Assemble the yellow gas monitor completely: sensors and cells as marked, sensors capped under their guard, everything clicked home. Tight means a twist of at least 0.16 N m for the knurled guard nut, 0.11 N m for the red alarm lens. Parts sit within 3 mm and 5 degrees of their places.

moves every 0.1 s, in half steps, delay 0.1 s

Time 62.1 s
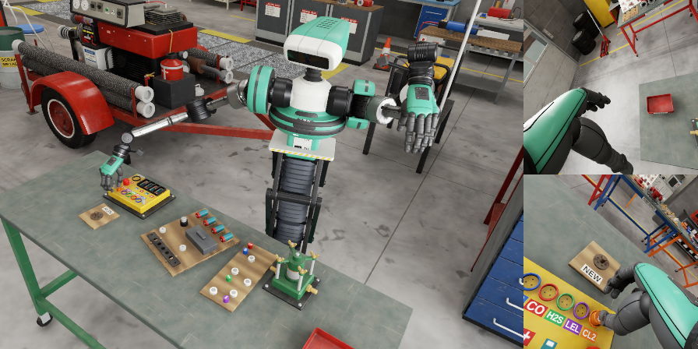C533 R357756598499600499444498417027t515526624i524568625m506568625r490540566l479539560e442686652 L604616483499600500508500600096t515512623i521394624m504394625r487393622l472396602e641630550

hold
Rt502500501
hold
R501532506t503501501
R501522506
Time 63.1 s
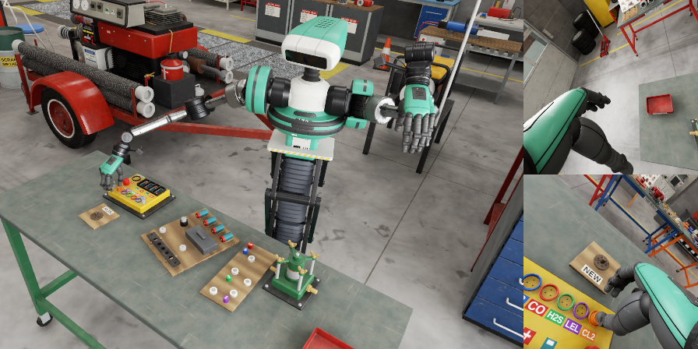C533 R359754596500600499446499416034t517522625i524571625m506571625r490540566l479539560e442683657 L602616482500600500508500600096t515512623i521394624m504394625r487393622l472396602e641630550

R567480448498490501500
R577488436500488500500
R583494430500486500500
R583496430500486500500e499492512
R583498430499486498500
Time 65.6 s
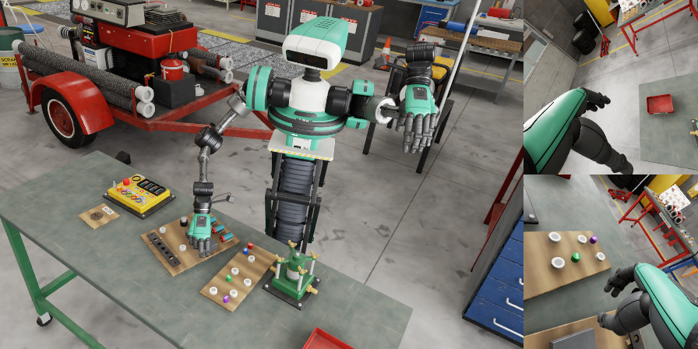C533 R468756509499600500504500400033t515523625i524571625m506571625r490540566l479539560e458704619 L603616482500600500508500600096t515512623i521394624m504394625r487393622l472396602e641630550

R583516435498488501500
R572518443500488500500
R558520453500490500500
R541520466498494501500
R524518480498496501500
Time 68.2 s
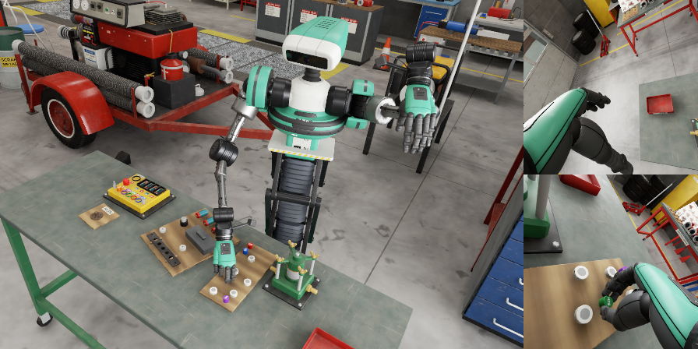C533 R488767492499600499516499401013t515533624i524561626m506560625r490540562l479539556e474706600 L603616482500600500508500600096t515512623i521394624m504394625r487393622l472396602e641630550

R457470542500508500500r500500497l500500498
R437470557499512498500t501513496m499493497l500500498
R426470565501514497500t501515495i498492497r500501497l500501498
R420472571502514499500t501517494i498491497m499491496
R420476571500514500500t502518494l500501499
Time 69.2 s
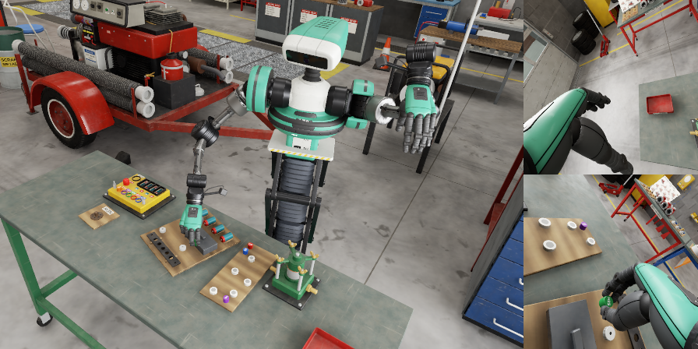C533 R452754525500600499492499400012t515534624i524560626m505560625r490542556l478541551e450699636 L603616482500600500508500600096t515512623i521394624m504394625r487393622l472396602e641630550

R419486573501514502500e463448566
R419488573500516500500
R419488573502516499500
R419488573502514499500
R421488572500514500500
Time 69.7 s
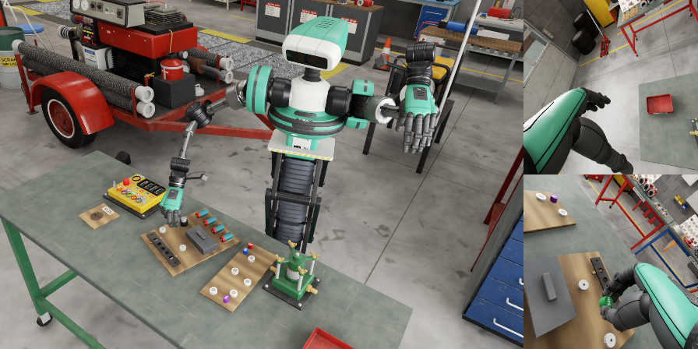C533 R431750544500600499479499402012t515534624i524560626m505560625r490543556l478541551e441685653 L603616482500600500508500600096t515512623i521394624m504394625r487393622l472396602e642630550

R421490572501516502500
R420492575503516501500
R418492576503514501500
R418494576500514500500
R419496573500516500500
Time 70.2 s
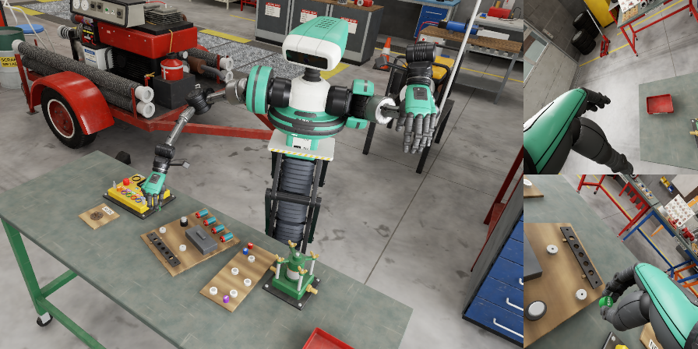C533 R409748563500600499466499406012t515534624i524560626m505560625r490543556l478541551e443679666 L603616482500600500508500600096t515512623i521394624m504394625r487393622l472396602e642630550

R419500573501516502500
R419502573503516501500
R422504574502514499500t501517494
R421508572500514500500
R423516571501514502500
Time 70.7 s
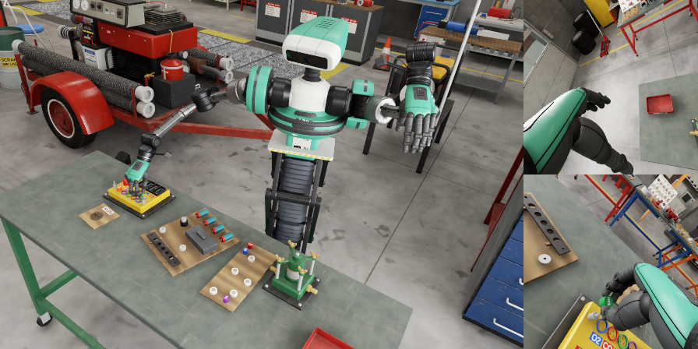C533 R388748582500600499453499412012t515534624i524560626m505560625r490543556l478541551e447680671 L603616482500600500508500600096t515512623i521394624m504394625r487393622l472396602e642630550

R435524560501514502500
R449528548500510500500
R467530531500506500500
R483528516501504502500
R496518505
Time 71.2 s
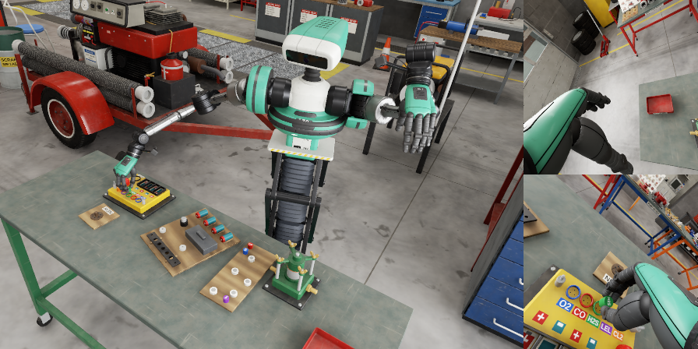C533 R373755595500600498445499416012t515534624i524560626m505560625r490543556l478541551e447683668 L603616483500600500508500600096t515512623i521394624m504394625r487393622l472396602e642630550

R501506502
hold
hold
hold
hold
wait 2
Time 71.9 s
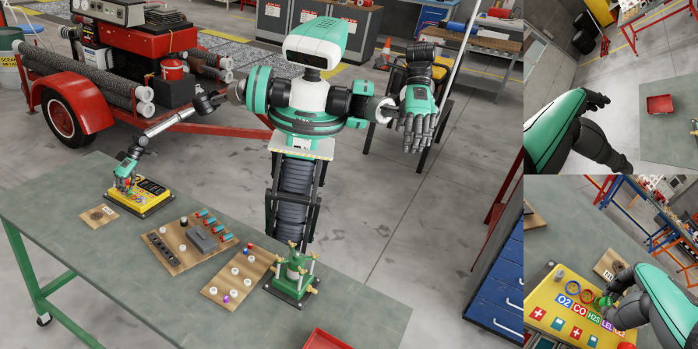C533 R373756595499600499445499417012t515534624i524560626m505560625r490543556l478541551e447684668 L603616482500600500508500600096t515512623i521394624m504394625r487393622l472396602e642630550

hold
R501504497
R503510496
R502512499
R503514501
R500514500
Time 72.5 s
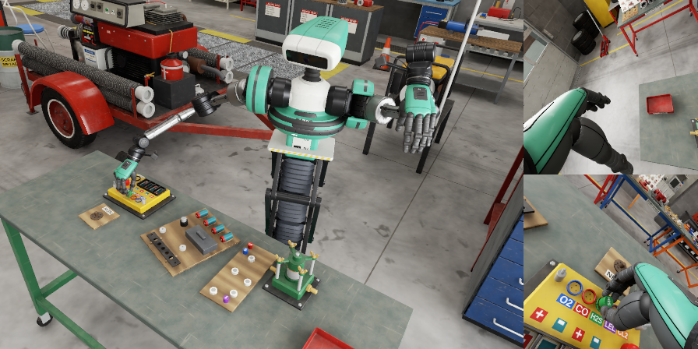C533 R373759595499600499445499417012t515534624i524560626m505560625r490543556l478541551e447684668 L603616482500600500508500600096t515512623i521394624m504394625r487393622l472396602e642630550

R500514500
R502510499
hold
hold
hold
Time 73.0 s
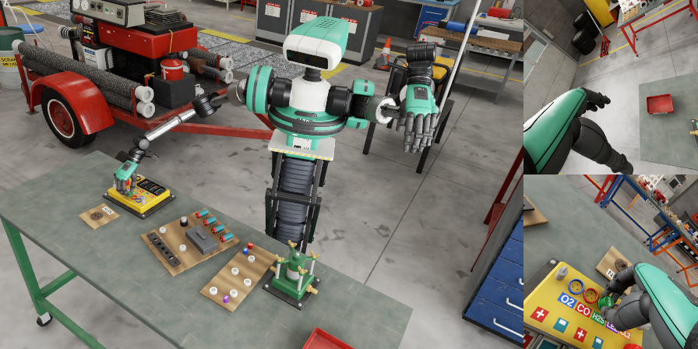C533 R373760595499600499445498417012t514533624i524560625m505560625r490543556l478541551e447685667 L603616483500600500508500600096t515512623i521394624m504394625r487393622l472396602e642630550

R501504502t501509498i499496499m500496499
R501500502t500501500i500501500m500500501
R500500500t500499500m500501500
Rt500499500i500502500m500502500
Rt500498500i500502500
R501498502t500498500i500503500m500503500
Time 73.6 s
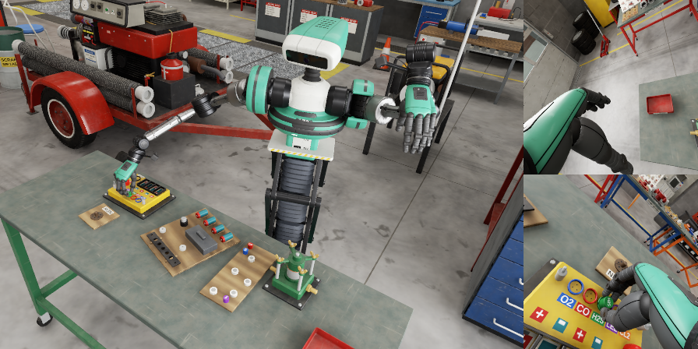C533 R373760595499600499445499417016t514531624i524562626m505562625r490543556l478541551e447685667 L603616482500600500508500600096t515512623i521394624m504394625r487393622l472396602e642630550

Rt501494500i500506500m500506500r500498504l500500502
R500496500t501496500i500505500l500499503
R500488500m501504500r500498507l500498506
R499482498e494486506
R496480493l500500503
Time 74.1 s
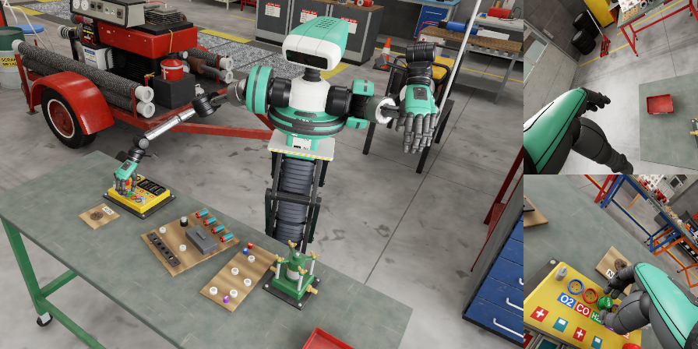C533 R373758595499600499445499417027t515526624i524568626m506568625r490541561l478540556e447684668 L603616482500600500508500600096t515512623i521394624m504394625r487393622l472396602e641630550

R492484486r500500502l501500502
R486494478r500500502
R482502476r500500502
R489508483l500500501
R496512493r500500501
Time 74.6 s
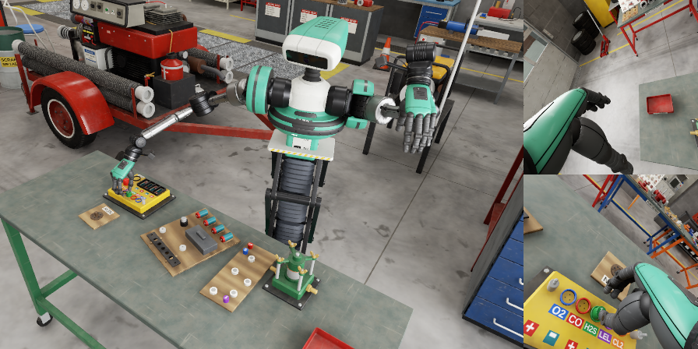C533 R370756590499600499445499417027t515526624i524568626m506568625r490541565l479539558e444683663 L603616482500600500508500600096t515512623i521394624m504394625r487393622l472396602e641630550

R501518502
R502524504
R501530502
R499534503t501502500
Rt502503500
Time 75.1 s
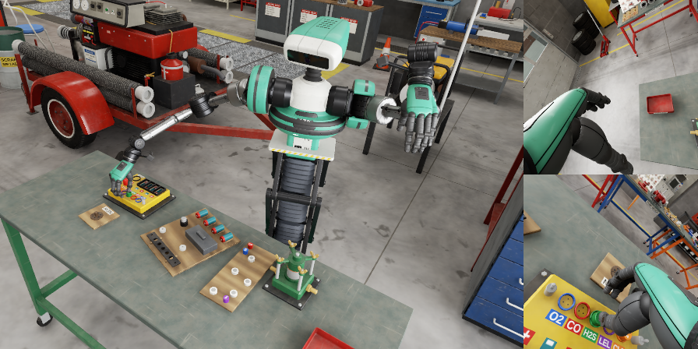C533 R370757589499600499445498417029t513524624i524568626m506568625r490541566l478539559e444684661 L604616483499600500508500600096t515512623i521394624m504394625r487393622l472396602e641630550

Rt502504500
Rt503504501
R501534506t503505501
R501532506
R501522506t504506500
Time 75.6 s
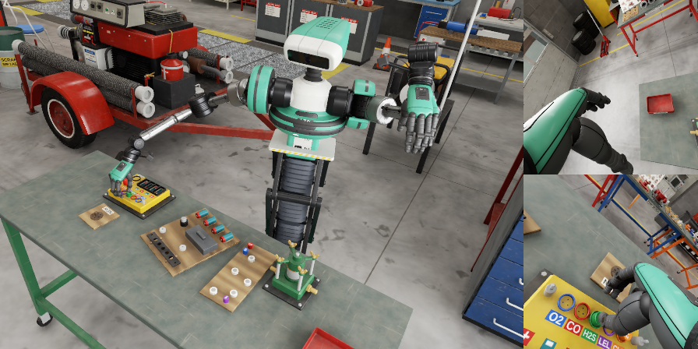C533 R370757589499600500445499417029t514524625i524568626m506568625r490541566l478539559e443683661 L604616483499600500508500600096t515512623i521394624m504394625r487393622l472396602e641630550

R500508504t504506500
R499498503
R498490501
R500488500
Rt499498500
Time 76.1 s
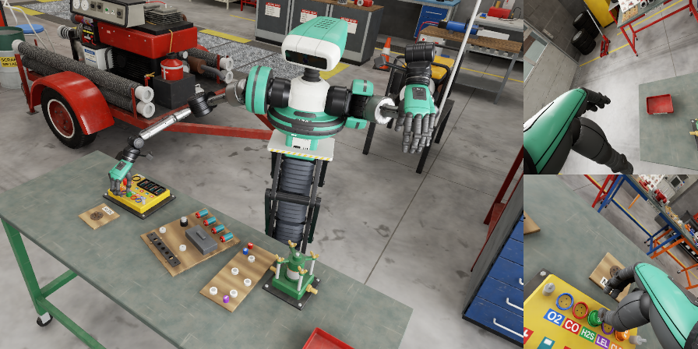C533 R370755590499600499445499417023t517530625i524568626m506568625r490541566l478539559e444683663 L602616482500600500508500600096t515512623i521394624m504394625r487393622l472396602e641630550

Rt498496500
hold
R500500500
hold
hold
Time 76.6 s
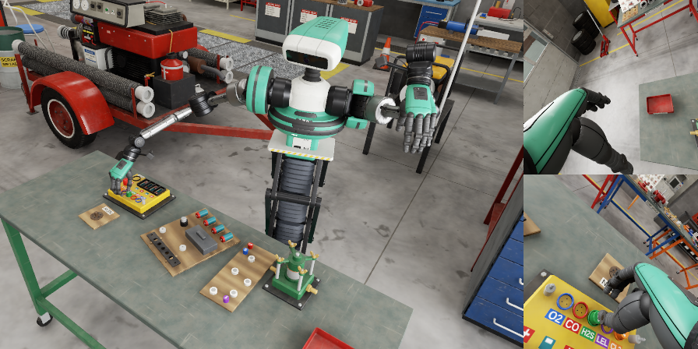C533 R370755590499600499445499417027t516526625i524568626m506568625r490541566l478539559e444683664 L603616482500600500508500600096t515512623i521394624m504394625r487393622l472396602e641630550

Re507516496
Re514530492
hold
hold
R500502500
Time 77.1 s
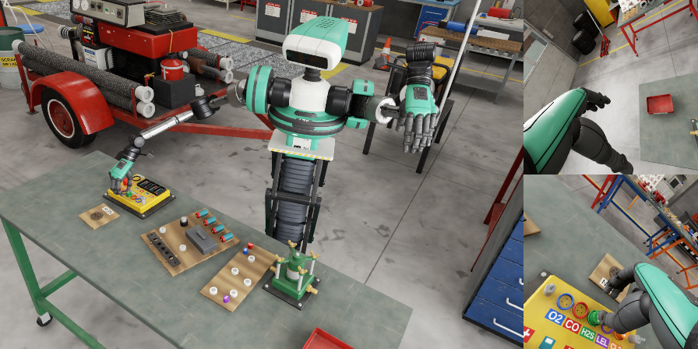C533 R370755590499600499445499417027t515526625i524568626m506568625r490541566l478539559e446686663 L603616482500600500508500600096t515512623i521394624m504394625r487393622l472396602e642629550

hold
hold
hold
R500494500
R500490500
R500482500
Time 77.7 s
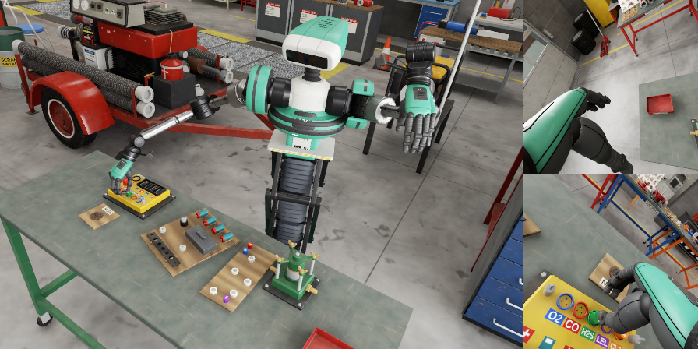C533 R370754590499600499445499417027t515526625i524568626m506568625r490541566l478539559e446686663 L603616482500600500508500600096t515512623i521394624m504394625r487393622l472396602e642630550

R500478500
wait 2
R500498500
hold
B500500501
B501502511
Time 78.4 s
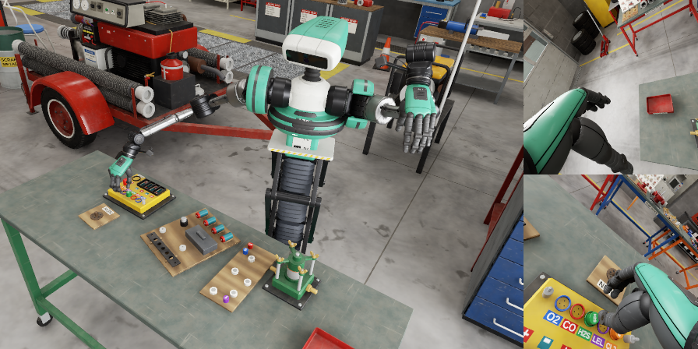C533 R370751590499600499445499417027t515526625i524568626m506568625r490541566l478539559e446685664 L603616482500600500508500600096t515512623i521394624m504394625r487393622l472396602e642629550

B503505528
B505508543
B505509548
B504508541
B503505524
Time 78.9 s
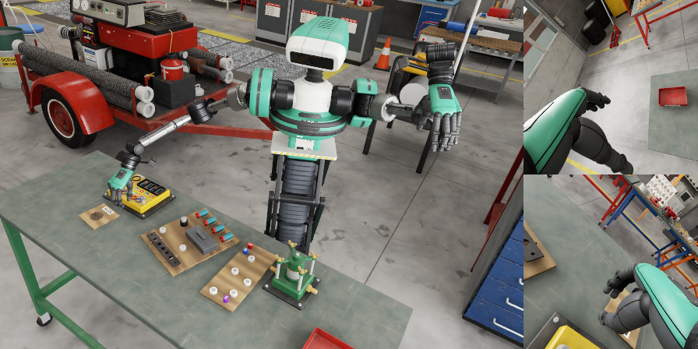C533 R380751564499600499456499410027t515526625i524568626m506568625r490541566l478539559e445685649 L624616486500600500495500600096t515512623i521394624m504394625r487393622l472396602e652629558

hold
hold
hold
hold
R504498498
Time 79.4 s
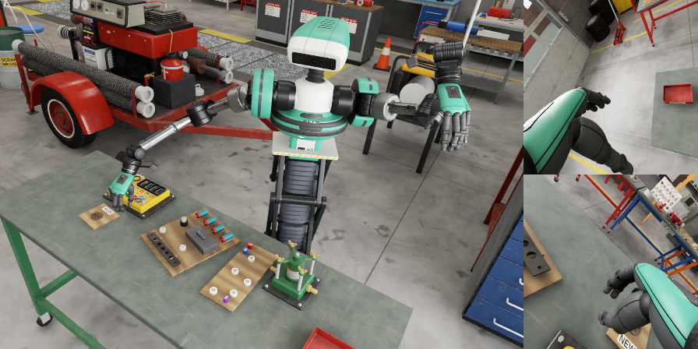C533 R381752559499600499458499409027t515526625i524568626m506568625r490541566l479539559e445685644 L627616488500600500493500600096t515512623i521394624m504394625r487393622l472396602e656630561

hold
hold
hold
hold
R500500500m500499500
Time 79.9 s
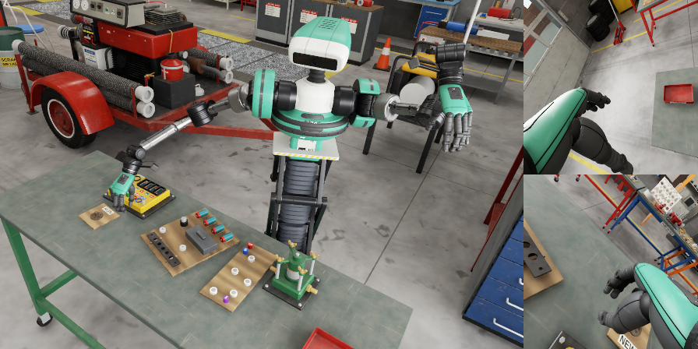C533 R382751559499600499458499409027t515526625i524568626m506568625r490541566l478539559e445685644 L628616488500600500493500600096t515512623i521394624m504394625r487393622l472396602e656630561

R509494491500498500500t500497500i500503500m500503500
R520490482500496500500
R537490468500494500500
R552494454500492500500
R566498442500490500500
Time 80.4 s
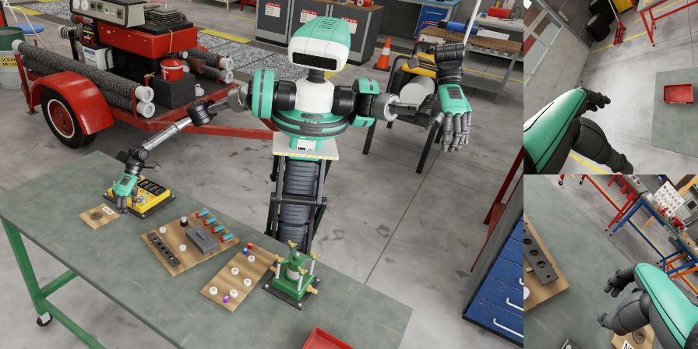C533 R389750553499600499462499408033t515523625i524571626m506571625r490541566l478539559e445685643 L628616488500600500493500600096t515512623i521394624m504394625r487393622l472396602e656629561

R577500431500488500500
R582500429500486500500
R584502428500486500500
R584504428499486498500
R584506428499486498500
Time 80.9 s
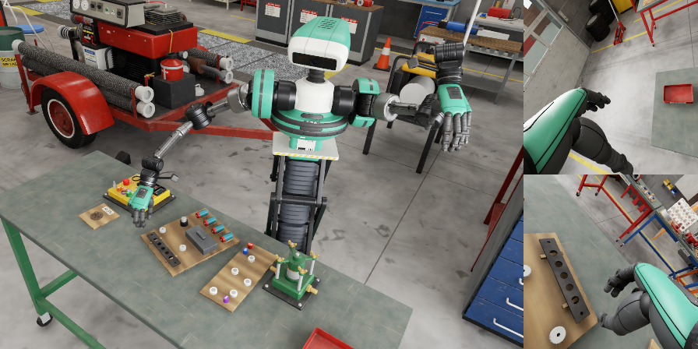C533 R411751534499600499473499404033t515523625i524571626m506571625r490541566l479539559e444686636 L628616488500600500493500600096t515512623i521394624m504394625r487393622l472396602e656629561

R584506428500486500500
R584506428500486500500
R582506429499486498500
R582508429499486498500
R583510430500488500500
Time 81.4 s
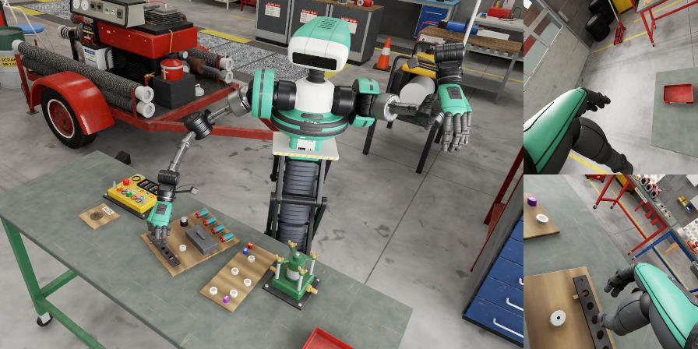C533 R431752517500600500484500401033t515523625i524571626m506571625r490541566l479539559e446691626 L628616488500600500493500600096t515512623i521394624m504394625r487393622l472396602e656629561

R585510429498488501500
R584510428498486501500
R582510429499486498500
R583510430499486498500
R583510430498486501500
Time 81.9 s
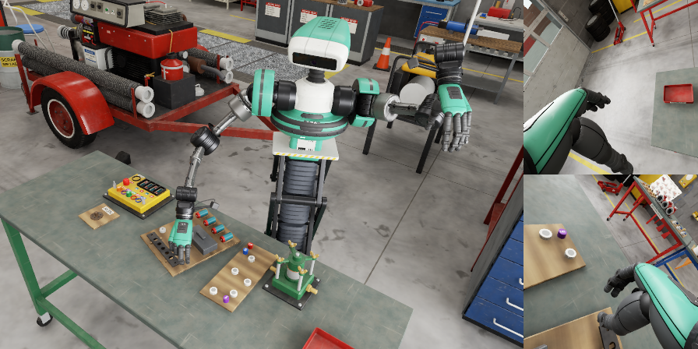C533 R455755497500600500498500400033t515523625i524571626m506571625r490541566l478539559e458700605 L628616488500600500493500600096t515512623i521394624m504394625r487393622l472396602e656630561

R583512430498486501500
R583514430500488500500
R583514430500488500500
R581516431498486501500
R571516439498488501500
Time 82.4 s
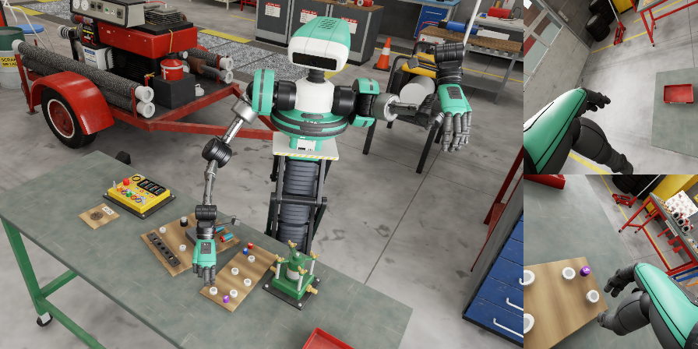C533 R475759480500600500509500400033t515523625i524571626m506571625r490541566l478539559e469701590 L628616488500600500493500600096t515512623i521394624m504394625r487393622l472396602e656630561

R559516450500490500500
R540516465
R525514480499496498500
R510508490
R503502496498500501500
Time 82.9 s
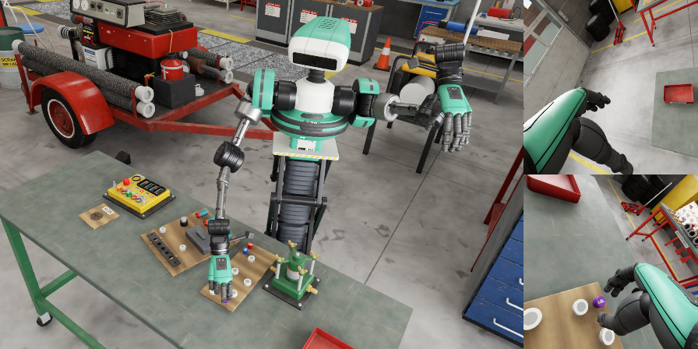C533 R487763469500600500516500401033t515523625i524571626m506571625r490541566l478539559e483697575 L628616488500600500493500600096t515512623i521394624m504394625r487393622l472396602e656630561

hold
hold
R503506501
R504514500
R504520500
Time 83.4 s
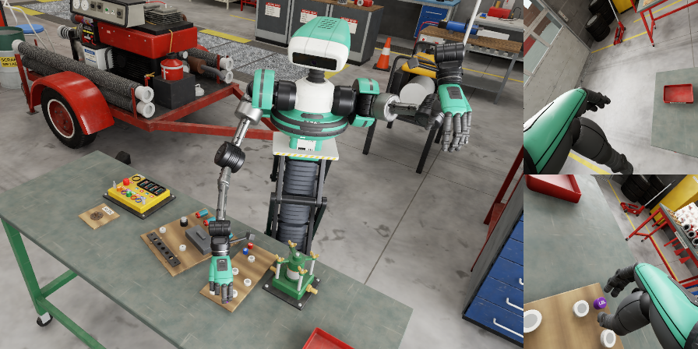C533 R488765469499600499516499401033t515523625i524571626m506571625r490541566l478539559e483697575 L628616488500600500493500600096t515512623i521394624m504394625r487393622l472396602e656630561

R500520500t500505500i500496500m500497500
R498516501t500511500i500491500m500491500
R500512500t500505499i500493500m500493500
Rt500507498i499497499m500497499
R500502500t500502500i500497500m500498500
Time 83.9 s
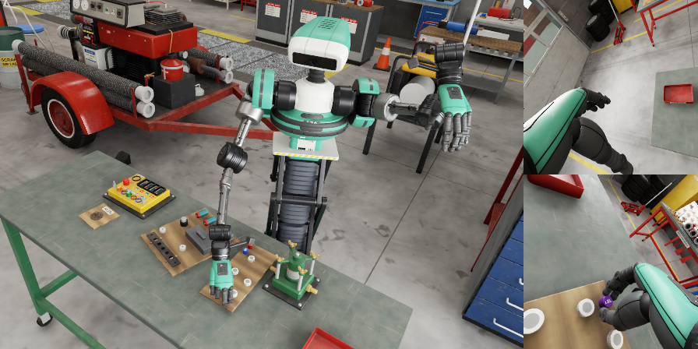C533 R488769469500600499515499401018t515531624i524563625m506564625r490541566l478539559e486697573 L628616488500600500493500600096t515512623i521394624m504394625r487393622l472396602e656630561

Ri500495500m500495500
Rt500502500i500496500m500496500
Rt500502499i500498499m500499499
Rt501510497i499497499m500498499r500500499l500500499
Rt501516495i499494498m500495498r500500497l501500497
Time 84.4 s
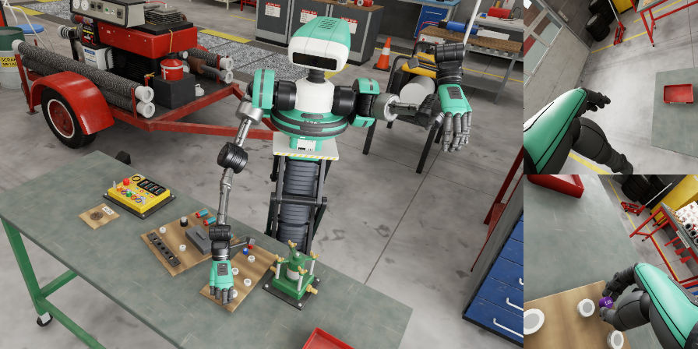C533 R488769469499600499515499401015t515532624i524561625m506562625r490541566l478539559e486697573 L628616488500600500493500600096t515512623i521394624m504394625r487393622l472396602e656630561

Rt502519494i498492497m499492497
R499494503t502517494i498491497r500500497
R497482506i498490497m499491496r500500497l501500498
R484474517500502500500l500500498
R466470534499506498500r500500497l500500498
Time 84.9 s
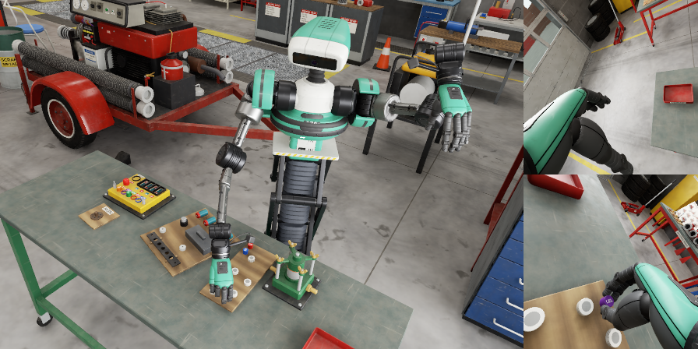C533 R487766471499600499515499401012t515534624i523561626m506561625r490540561l479540555e482698577 L628616487500600500493500600096t515512623i521394624m504394625r487393622l472396602e656630561

R450472554499508498500r500500497l500500498
R437472568500510500500
R430474576502512499500r500501497l500501498
R427478580502514499500
R426480578502514499500
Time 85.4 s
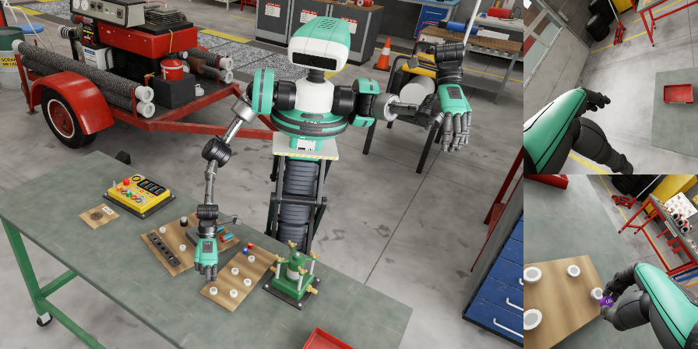C533 R472759486500600499506499400012t515534624i523561626m506561625r491541558l479540552e469703592 L628616488500600500493500600096t515512623i521394624m504394625r487393622l472396602e656630561

R426480578500512500500
R426482578500512500500t501516495r499501499l500501499e444476578
R426484578502512499500
R426486578502514499500
R426488581502514499500
